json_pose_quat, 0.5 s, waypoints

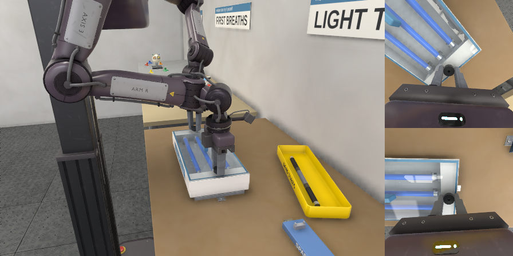R 292 -199 85, 0 0 -100, 10 -99 0, 26. L 292 131 85, 0 0 -100, -64 77 0, 26. Base. Camera 98 -844 483, 17 91 -38, 98 -20 -3
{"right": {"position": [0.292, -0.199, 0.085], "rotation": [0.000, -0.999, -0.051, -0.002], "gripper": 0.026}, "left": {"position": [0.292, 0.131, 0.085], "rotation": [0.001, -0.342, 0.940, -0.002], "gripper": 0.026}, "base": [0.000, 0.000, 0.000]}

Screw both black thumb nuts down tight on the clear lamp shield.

{"right": {"position": [0.290, -0.199, 0.085], "rotation": [0.000, -0.997, -0.074, 0.000], "gripper": 0.042}, "left": {"position": [0.291, 0.131, 0.085], "rotation": [0.001, -0.360, 0.933, -0.001], "gripper": 0.041}}
